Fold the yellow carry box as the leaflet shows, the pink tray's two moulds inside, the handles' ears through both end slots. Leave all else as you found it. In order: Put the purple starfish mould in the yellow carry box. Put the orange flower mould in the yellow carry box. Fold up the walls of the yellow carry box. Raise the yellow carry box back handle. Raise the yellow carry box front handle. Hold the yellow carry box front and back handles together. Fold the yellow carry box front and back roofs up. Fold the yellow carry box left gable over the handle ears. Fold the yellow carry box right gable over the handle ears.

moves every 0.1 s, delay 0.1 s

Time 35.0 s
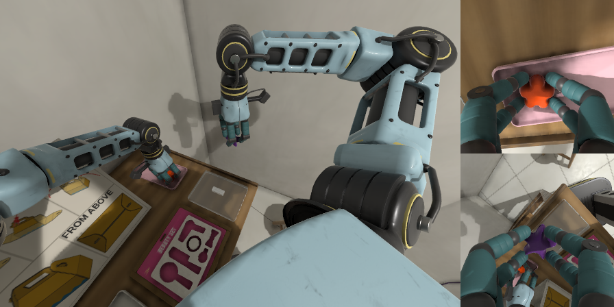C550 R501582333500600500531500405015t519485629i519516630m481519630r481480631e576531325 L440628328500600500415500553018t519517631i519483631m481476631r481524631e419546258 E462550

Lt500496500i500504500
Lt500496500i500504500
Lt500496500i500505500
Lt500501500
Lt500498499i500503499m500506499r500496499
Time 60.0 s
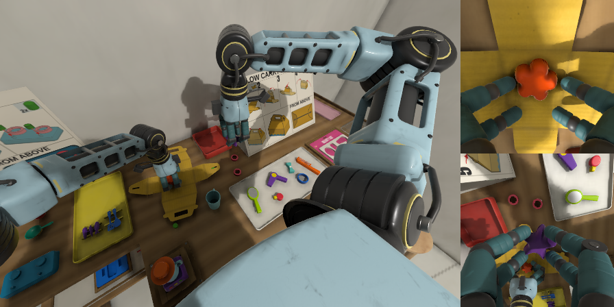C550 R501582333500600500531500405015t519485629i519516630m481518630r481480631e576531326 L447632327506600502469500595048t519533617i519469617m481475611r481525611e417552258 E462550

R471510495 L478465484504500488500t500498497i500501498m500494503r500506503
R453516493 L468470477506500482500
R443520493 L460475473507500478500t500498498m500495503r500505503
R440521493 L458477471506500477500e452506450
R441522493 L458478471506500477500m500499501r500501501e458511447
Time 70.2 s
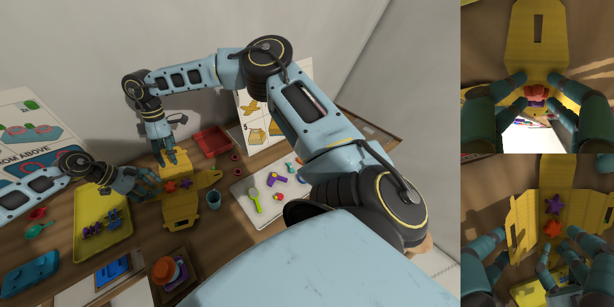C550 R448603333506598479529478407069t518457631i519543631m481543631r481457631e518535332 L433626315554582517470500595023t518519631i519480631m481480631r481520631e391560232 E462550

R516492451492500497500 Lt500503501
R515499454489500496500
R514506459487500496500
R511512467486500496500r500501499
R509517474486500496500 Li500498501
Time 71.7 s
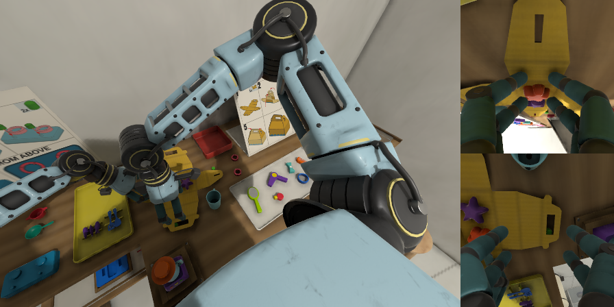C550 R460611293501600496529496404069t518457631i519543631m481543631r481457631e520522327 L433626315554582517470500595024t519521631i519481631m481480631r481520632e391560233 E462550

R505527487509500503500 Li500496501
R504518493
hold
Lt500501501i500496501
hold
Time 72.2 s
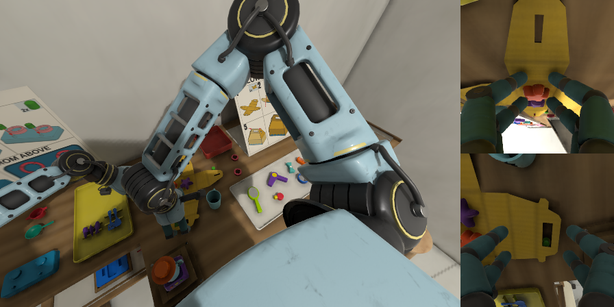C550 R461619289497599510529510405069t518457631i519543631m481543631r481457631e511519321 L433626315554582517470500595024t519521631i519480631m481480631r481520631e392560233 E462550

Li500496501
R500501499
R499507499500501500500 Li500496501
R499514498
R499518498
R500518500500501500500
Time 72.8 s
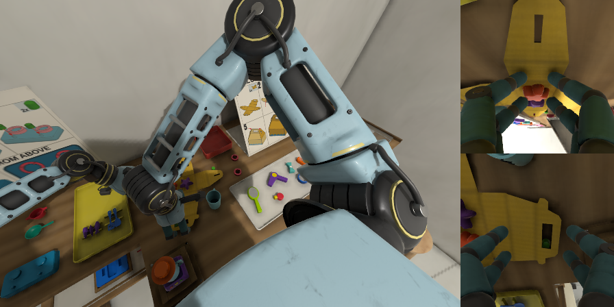C550 R461622289497599510528510405069t518457631i519543631m481543631r481457631e510520321 L433626315554582518470500595024t519520631i519480631m481480631r481520631e391560233 E462550

R499511504
R498502509
R497491511
R498481511501500501500
R497471512503500501500
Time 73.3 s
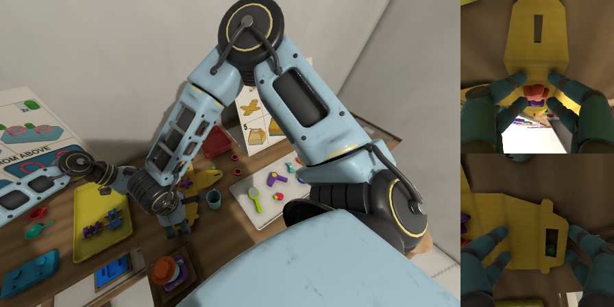C550 R460625291498600510527510404070t518457631i519544631m481544631r481457631e509523322 L433626315554582518470500595024t519520631i519480631m481480631r481520631e391560233 E462550

R496463515505500501500t500494500i500504500m500504500r500495500 Lt500501500
R494458523508500502500t500489500i500510500m500510500r500490500
R492457530509500503500i500511500m500512500
R490461538509500502500t500495500i500506500m500506500
R488467544507500502500m500501500
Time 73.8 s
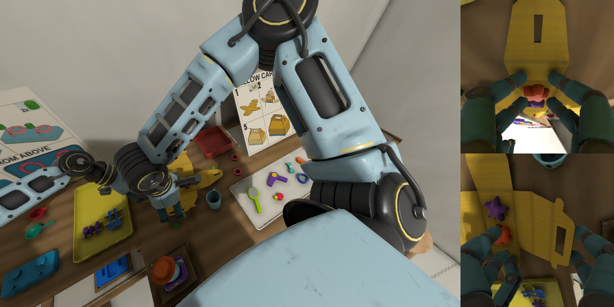C550 R458612298495599516527517405084t518450631i519550631m481550631r481451631e517515322 L433626315554582518470500595024t519520631i519480631m481480631r481520631e391560233 E462550

R486475548505500501500i500499500e513497504
R486482550504500501500
R486488551507500502500
R486494550510500503500
R488501544512500503500
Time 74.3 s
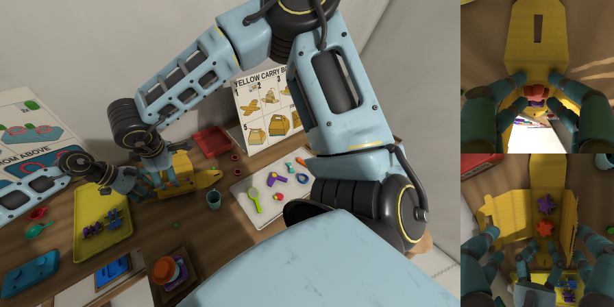C550 R452599319493597525527526407090t518447631i519554631m481554631r481447631e523514323 L433626315554582517470500595024t519520631i519480631m481480631r481520631e391560233 E462550

R490508537513500504500e492507502 Lt501501500
R492514528514500504500e492512505
R494516520512500504500i500499501e493517508 Lm500498500
R497514512502500501500m500498500e499522513
R499510506491500498500e503522514 Lm500497500
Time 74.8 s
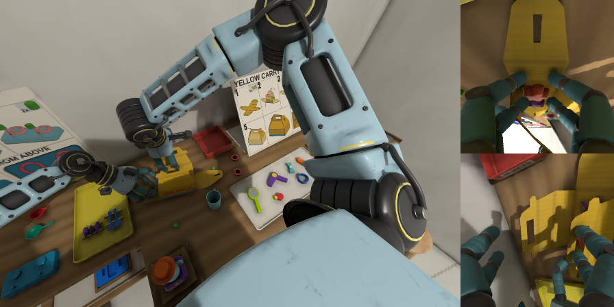C550 R447602335489591540525541413091t518447631i519554631m481554631r481447631e520518325 L433626315554582517470500595024t519520631i519480631m481482631r481520631e391560233 E462550

R500508503483500496500i500499500
R500507500480500495500 Lt500501501m500497501
R500506498479500494500 Lm500497501
R502506495479500494500m500501500
R506506482481500495500
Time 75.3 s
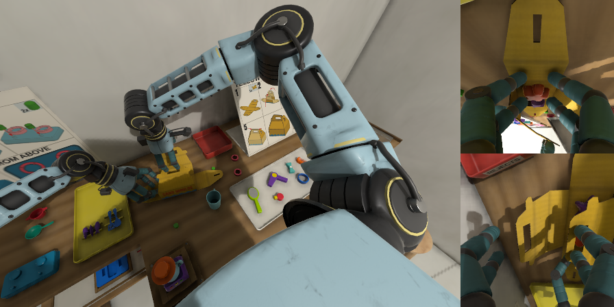C550 R447606337493597525527526407089t518447631i519553631m481552631r481447631e522527330 L433626315554582517470500595024t519520631i519480631m481480631r481520631e391560232 E462550

R510506468484500496500
R513504458490500497500
R513502458t500506500i500494500m500493500r500507500 L500502498t500495500i500503501m500505500r500494500
R509501470498500499500t500512500i500488500m500487500r500513500 L493496496499501501500i500505500m500506500
R505500484t500512500i500488500m500487500r500513500 L484490493498502503500t500494500m500506500
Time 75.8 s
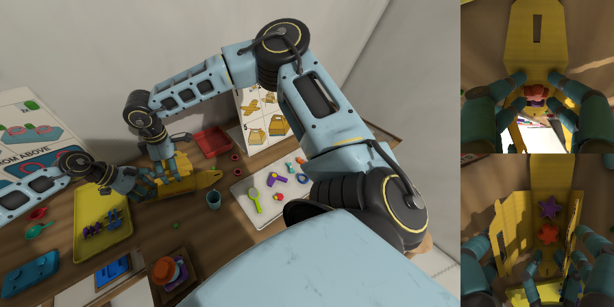C550 R450609326500600501528501404089t518447631i519553631m481553631r481447631e523530332 L433626315554582518470500595024t519520631i519480631m481478632r481520631e391560232 E462550

R502500494499500500500t500512500i500488500m500487500r500512500 L474483491498502506500t500496499i500507498m500506498r500494498
Rt500512500i500488500m500487500r500512500 L469479490498502509500t500490496i500515494m500515494r500485494
Rt500512500i500488500m500488500r500512500 L466480489497501510500t499500500i500502500m500502500r500499500
Rt500512500i500488500m500488500r500512500 L465482488497501511500t500502501r500504501
Rt500512500i500488500m500488500r500512500 L463489488497500511500
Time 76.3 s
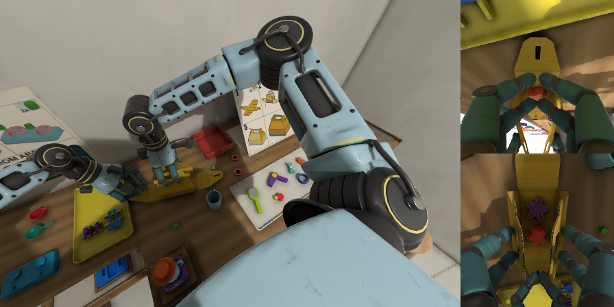C550 R452609320500600500528500404051t518467631i519534631m481534631r481466631e523529331 L423620311547587514472500596001t519509629i519492628m481491629r481507628e389555229 E462550

Rt500512500i500488500m500488500r500512500 L461495488497500511500m500497501
Rt500513500i500487500m500488500r500512500 L461502488496500511500
Rt500501500i500493500m500494500r500506500 L463505488496500510500
Rt500503498i500493497m500494498r500506498 L475505492497500507500i500499500
Rt500503497i500494496m500495497r500505497 L487503495499500504500
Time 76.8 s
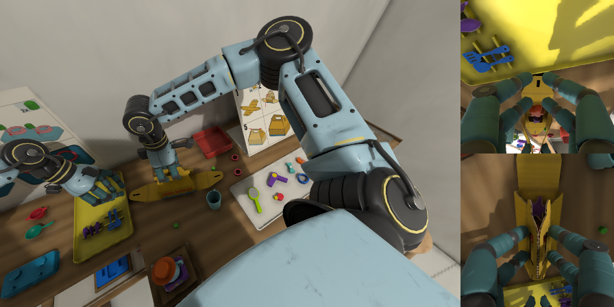C550 R452609320500600500528500404021t518482632i519520632m481519631r481481631e523529331 L406618306533594510472500596010t519513631i519487631m481486631r481514631e388550226 E462550

Rt500510497i500488496m500489496r500512496
Rt500509498i500489497m500489496r500512496
Ri500490498m500489497r500511497
Rt500505498i500492497m500491497r500509497
Rt500506498i500492497m500491497r500508497
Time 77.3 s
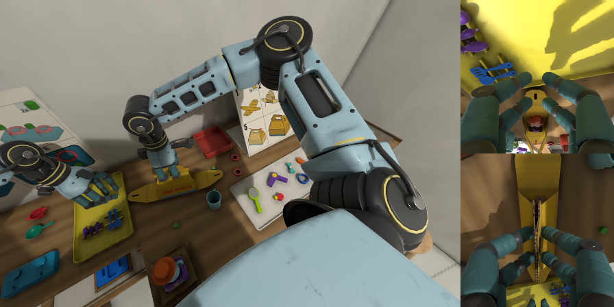C550 R452609320500600500528500404006t518489629i519511629m481512628r481489629e523529331 L402619305530595509472500596011t519513631i519486631m481486631r481514631e388550225 E462550

Rt500506498i500492497m500492497r500509497
Rt500506498i500492497m500491496r500509496
Rt500506498i500491496m500490496r500510495
Rt500505499i500492497m500492497r500508496
Rt500505498i500491496m500490496r500510495
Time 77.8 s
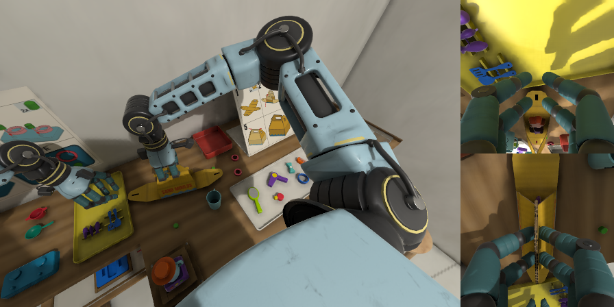C550 R452609320500600500528500404000t518493628i519507628m481508628r481493628e523529331 L402619305530595509472500596011t519513631i519486631m481486631r481514631e388550225 E462550

Rt500508496i500487494m500487493r500513493
Rt500509496i500486493m500485493r500514493
Ri500485492m500485492r500515492
Rt500509496
hold
hold
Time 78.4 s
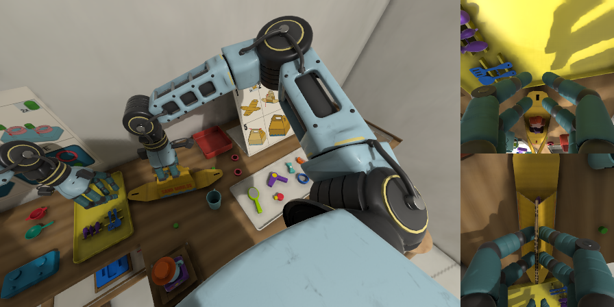C550 R452609320500600500528500404000t518493628i519507628m481507628r481493628e523529331 L402619305530595509472500596011t519513631i519486631m481486631r481514631e388550225 E462550

R500490500 L501499500
R500479500 L502499500
R501469499 L504499501
R501466499 L508499501
R501474499 L513499503
L517498504
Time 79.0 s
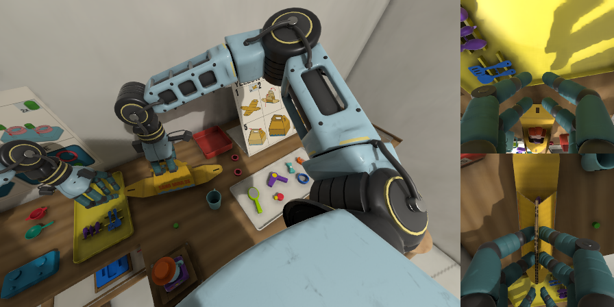C550 R452600320500600500528500404000t518493628i519507628m481507628r481493628e525526331 L403619306530595509472500596011t519513631i519486631m481486631r481514631e388550226 E462550

R501498500 L515493504
R501505500 L512488503501500498500
R501510499 L509486501502500494500
R501514499 L509488501503500489500
R500518499 L512490502504500486500
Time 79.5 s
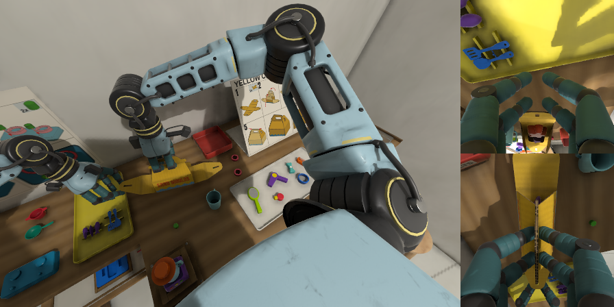C550 R452599320500600500528500404000t518493628i519507628m481507628r481493628e525526330 L409616307532594510472500596011t519513631i519486631m481486631r481514631e388549227 E462550

R500520499e494506501 L516493504505500484500
R501521499e494505500 L521497505505500483500
R501521499e494507501 L525501506505500483500e501514502
R501521499 L529504507505500484500
R501519500 L531505508504500486500
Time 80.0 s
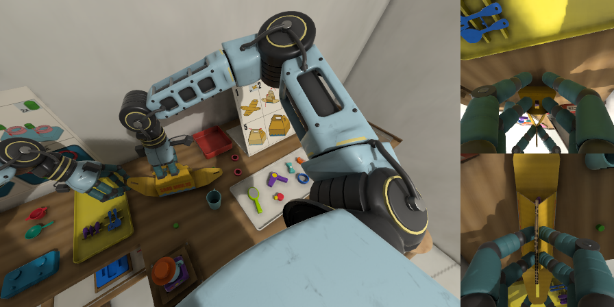C550 R452607320500600500528500404000t518493628i519507628m481507628r481493628e523528331 L416614309552584515472500596011t519513631i519486631m481486631r481514631e388554225 E462550

R501515500 L531507508503500489500
R501510500 L528507507502500493500
L519506504
hold
hold
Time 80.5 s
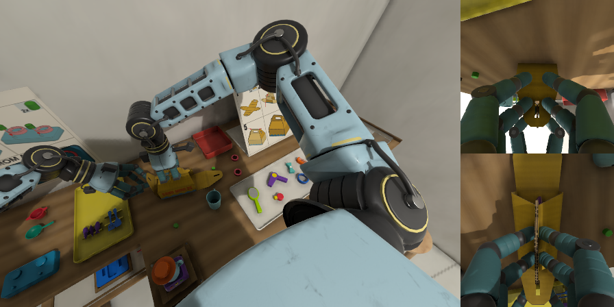C550 R451613320500600500528500404000t518493628i519507628m481507628r481493628e522531332 L428616313564575518472500596011t519513631i519486631m481486631r481514631e389559228 E462550

hold
hold
R502504499 L504501501
R502504498 L507502502500501500500
L510503503
